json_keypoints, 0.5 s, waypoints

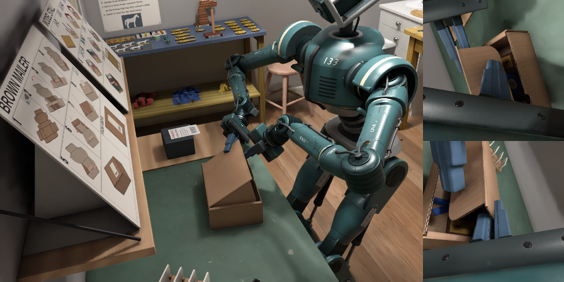R 426 -45 136, 63 72 -30, 53 -12 84, 5. L 377 -4 129, 38 -61 -70, -35 60 -72, 0. Base. Camera 850 1035 884, -28 -81 -52, -93 37 -9
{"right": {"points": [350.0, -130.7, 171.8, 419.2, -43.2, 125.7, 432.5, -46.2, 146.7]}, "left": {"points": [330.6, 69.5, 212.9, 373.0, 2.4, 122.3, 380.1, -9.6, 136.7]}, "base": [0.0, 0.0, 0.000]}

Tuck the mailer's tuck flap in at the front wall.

{"right": {"points": [334.1, -127.7, 140.5, 410.0, -40.1, 108.0, 417.4, -41.9, 126.5]}, "left": {"points": [324.9, 70.7, 185.4, 367.3, 4.7, 94.1, 374.7, -7.6, 108.6]}, "base": [0.0, 0.1, 0.000]}
